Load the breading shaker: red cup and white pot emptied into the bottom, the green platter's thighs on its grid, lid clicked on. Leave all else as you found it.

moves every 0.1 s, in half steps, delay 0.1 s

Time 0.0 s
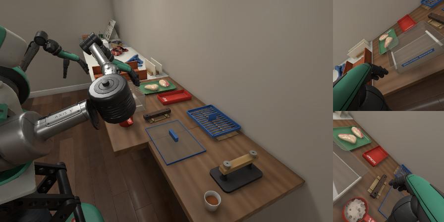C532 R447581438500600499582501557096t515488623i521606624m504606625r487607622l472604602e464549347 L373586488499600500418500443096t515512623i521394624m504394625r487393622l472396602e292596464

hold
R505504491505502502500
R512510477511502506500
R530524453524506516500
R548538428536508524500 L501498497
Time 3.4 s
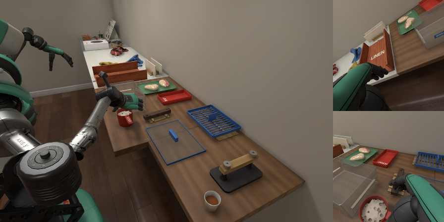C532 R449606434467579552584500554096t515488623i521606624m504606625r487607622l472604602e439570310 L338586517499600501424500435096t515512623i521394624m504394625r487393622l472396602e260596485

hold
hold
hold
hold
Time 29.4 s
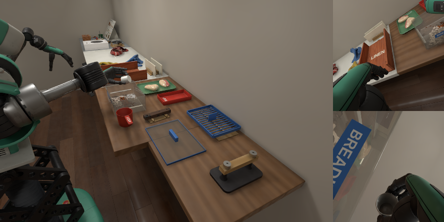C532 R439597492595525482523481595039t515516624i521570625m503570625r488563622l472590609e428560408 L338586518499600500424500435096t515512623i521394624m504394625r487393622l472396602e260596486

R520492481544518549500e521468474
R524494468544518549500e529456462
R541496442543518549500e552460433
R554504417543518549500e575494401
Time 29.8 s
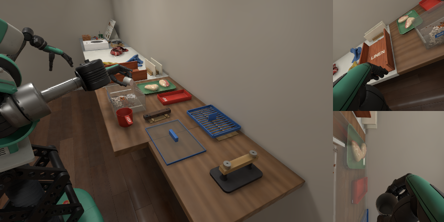C532 R443597486578561484544465583039t515516624i521570625m503570625r488563622l472590609e435553400 L338586518499600500424500435096t515512623i521394624m504394625r487393622l472396602e260596486

R566508394542518548500e586520370
R571512385542518548500e580534349
R573510380542518548500
R573512380540518548500
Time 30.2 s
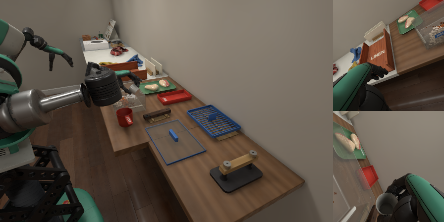C532 R456600464551586498566462565039t515516624i521570625m503570625r488563622l472590609e450558371 L338586518499600500424500435096t515512623i521394624m504394625r487393622l472396602e260596486

R571514379539516546500
R571514381539516546500
R572516378539518546500
R574516378541520546500
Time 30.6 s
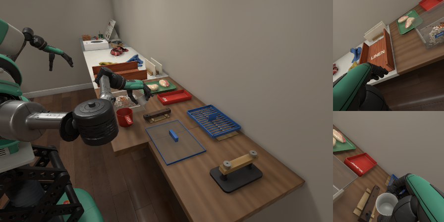C532 R469604441521596520584472546039t515516624i521570625m503570625r488563622l472590609e450565335 L338586518499600500424500435096t515512623i521394624m504394625r487393622l472396602e260596486

R572518378539524540500
R569518380534530534500
R566516383526542520500
R564516384519554509500
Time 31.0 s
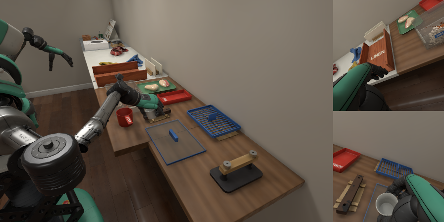C532 R482607418506591540596484521039t515516624i521570625m503570625r488563622l472590609e438567309 L338586518499600500424500435096t515512623i521394624m504394625r487393622l472396602e260596486

R560518386514562503500
R560518386511564500500
R561518387508564499500
R561516387508564499500
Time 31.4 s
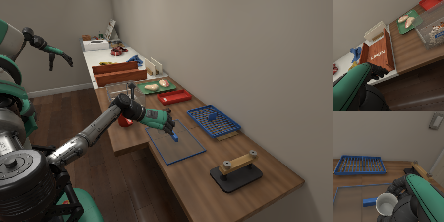C532 R495611395523588542596486477039t515516624i521570625m503570625r488563622l472590609e430567300 L338586518499600500424500435096t515512623i521394624m504394625r487393622l472396602e260596486

R559516388511566500500
R560516390511566500500
R562518389509566501500
R561518392509564501500
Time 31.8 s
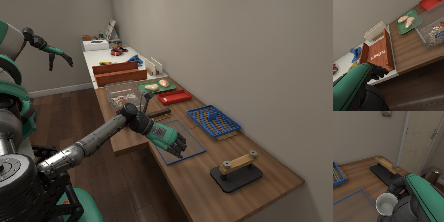C532 R508614372541585534576489436039t515516624i521570625m503570625r488563622l472590609e427567298 L338586518499600500424500435096t515512623i521394624m504394625r487393622l472396602e260596486

R561516392508564499500
R561516392510564498500
R563518391511566500500
R562520394511564500500
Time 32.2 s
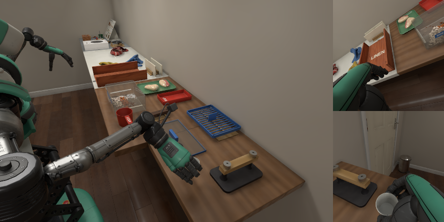C532 R521617349553583519541495409039t515516624i521570625m503570625r488563622l472590609e430568300 L338586518499600500424500435096t515512623i521394624m504394625r487393622l472396602e260596486

R554526408509556501500
R542536426506544500500
R526546454504528500500
R512548477500514500500e518504516
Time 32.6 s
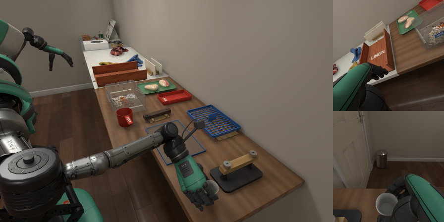C532 R531625333557582505510500400039t515516624i521570625m503570625r488563622l472590609e435570305 L338586518499600500424500435096t515512623i521394624m504394625r487393622l472396602e260596486

R504534494500506500500
R502516499t500511499i500494499m501496499
Rt500504500i500498500m500499500
R500504500t500499500i500501500m500501500r500501500
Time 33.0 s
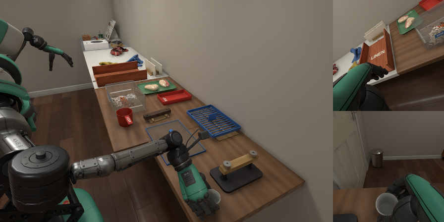C532 R531630332557582504507500400040t515515625i521570626m504570626r488563622l472590609e436570307 L338586518499600500424500435096t515512623i521394624m504394625r487393622l472396602e260596486

Rt500499500i500501500r500502500l500501499
Rt500498500i500502500m500502500r500503500l500502499
Rt500498500i500502500m500502500r500503500l500504499
Rt500495500i500507500m500507500r500507500l500507498
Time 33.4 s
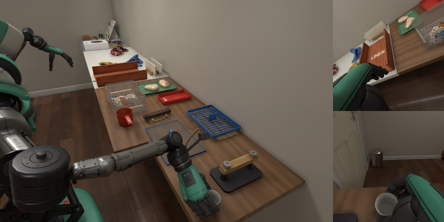C532 R531630332557582504507500400045t515513625i521573626m504572626r488566622l473590609e436570307 L338586518499600500424500435096t515512623i521394624m504394625r487393622l472396602e260596486

Rt500491500i500513500m500514500r500514500l500508497
Rt500487500i500517500m500517500r500521500l500508496
Rt500489500i500514500m500514500r500517501l500507496
Rt500495499r500514499l499507496
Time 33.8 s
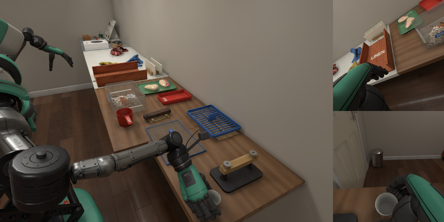C532 R531630332557582504507500400076t515500625i521591626m503590626r488587622l473598605e436570307 L338586518499600500424500435096t515512623i521394624m504394625r487393622l472396602e260596486

R498498501t500501500r500507499l499505497
R496494500t500502500l499504498
R491484499t500501500l499502499
R482466499l499500500
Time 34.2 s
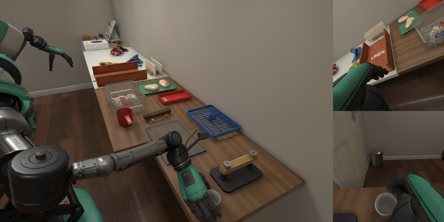C532 R531629332557582504507500400078t515500624i521593626m503593626r488593621l472601604e435570306 L338586518499600500424500435096t515512623i521394624m504394625r487393622l472396602e260596486

R474450500l500499501
R472440510498496505500l500498501
R473440522494492516500t500504500i500499499m501497499r500496500l500497502
R482448545489486526500t500509500i500493499m501492499r500491500l500492503
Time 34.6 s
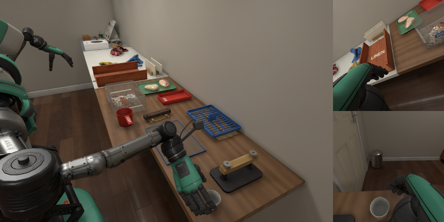C532 R525618334553584504510498400076t515501624i521593626m504592625r488593621l472598606e433568303 L338586518499600500424500435096t515512623i521394624m504394625r487393622l472396602e260596486

R491460562484480535500t500512500i500489500m500488500r500488500l500490504
R499468570481478538500t500512500i500487500m500488500r500488500l500489502
R500474567481480536500t500511500i500487500m500488500r500489500l500489500
R498480553486484528500t500502500i500499500m500499500r500496500e534492549
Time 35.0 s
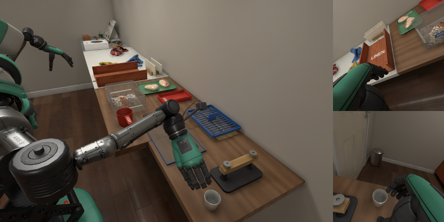C532 R523611347531595499525491404047t515516624i521578625m504577625r488577621l473582611e440568312 L338586518499600500424500435096t515512623i521394624m504394625r487393622l472396602e260596486

R498488536491490519500t500506499i500498500m500499500r500497500l500494498e520488533
R500492515t500502500i500497500m500497500r500498500l500505499e509492516
R500498504t500499500i500498500m500499500l500501500
R500500500500500500500t500503500i500497500m500499500l500498500
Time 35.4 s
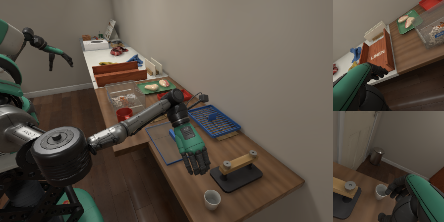C532 R522609351523597496530489405041t515519624i521575625m504575625r488574622l473580609e443566317 L338586518499600500424500435096t515512623i521394624m504394625r487393622l472396602e260596486

Rt500502500m500499500l500498500
Rt500504500i500498500l500498500
Rt499500500 B502500501
Rt500499500m500499500 B507501504
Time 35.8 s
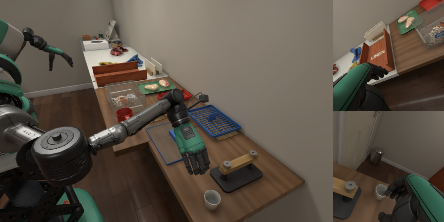C532 R523609352523597496530489405037t515521624i521573625m504574625r488574622l473577609e443566317 L338586518499600500424500435096t515512623i521394624m504394625r487393622l472396602e260596486

Rt500499500l500499500 B514503509
B521505514
B527506518
B533507522
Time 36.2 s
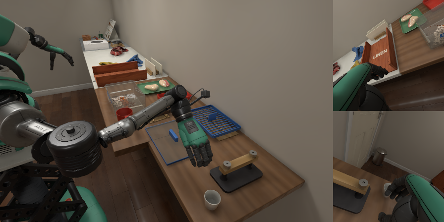C532 R528609364523597497533489406038t515521624i521573625m504573625r488574622l473576609e450566327 L338586524499600501426500433096t515512623i521394624m504394625r487393622l472396602e262596489

B538507525
B541508527
B543509528
B544510529
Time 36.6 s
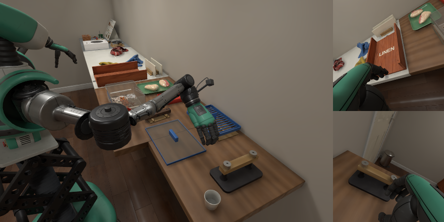C532 R540610391523597498540489409038t515521624i521573625m504573625r488574622l473576609e465566349 L338586537499600500431500427096t515512623i521394624m504394625r487393622l472396602e264596496

B544509529
B542509528
B540508526
B536508524
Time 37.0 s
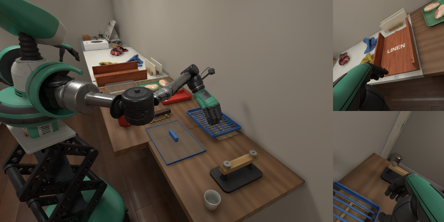C532 R550610422523597500547489412038t515521624i521573625m504573625r488574622l473576609e478566373 L337586551499600500437500422096t515512623i521394624m504394625r487393622l472396602e267596505

B531506521
B525505517
B519504512
B512503508
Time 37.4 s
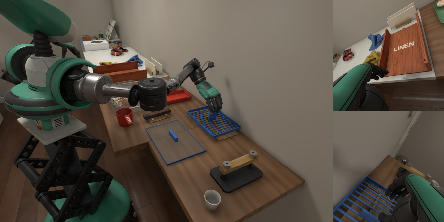C532 R555610442523597501551489415038t515521624i521573625m504573625r488574622l473576609e485566389 L336586560499600500441499419096t515512623i521394624m504394625r487393622l472396602e268596510

hold
hold
hold
hold
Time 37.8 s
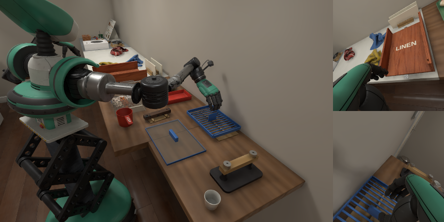C532 R555609443523597501552489415038t515521624i521573625m504573625r488574622l473576609e486566391 L335586560499600500442500419096t515512623i521394624m504394625r487393622l472396602e268596510

hold
hold
hold
hold
